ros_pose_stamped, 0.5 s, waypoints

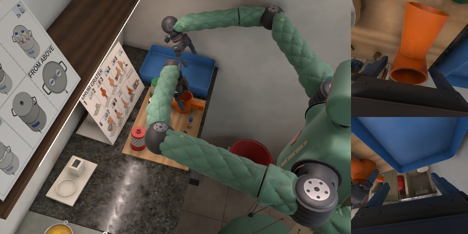R 749 -495 174, -64 1 -77, -1 -100 0, 110. L 682 -295 75, -42 -7 -91, 17 -99 0, 110. Camera 356 923 1389, 19 -63 -76, -91 -40 10
right_pose: {position: {x: 0.7488, y: -0.4955, z: 0.1739}, orientation: {x: -0.940, y: 0.002, z: 0.341, w: 0.002}}
right_gripper: {position: 0.1100}
left_pose: {position: {x: 0.6821, y: -0.2949, z: 0.0748}, orientation: {x: 0.973, y: 0.081, z: -0.216, w: 0.018}}
left_gripper: {position: 0.1100}

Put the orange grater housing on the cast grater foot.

right_pose: {position: {x: 0.7486, y: -0.4954, z: 0.1740}, orientation: {x: -0.940, y: 0.002, z: 0.341, w: 0.002}}
left_pose: {position: {x: 0.6766, y: -0.2955, z: 0.0628}, orientation: {x: 0.973, y: 0.082, z: -0.215, w: 0.017}}
